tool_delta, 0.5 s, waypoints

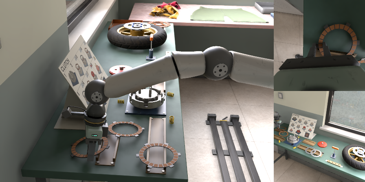R -140 675 894, -13 99 -6, -15 4 99, 23. Base. Camera 700, 1 44 90, 100 -2 0

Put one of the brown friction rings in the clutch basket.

R505506419500500500492
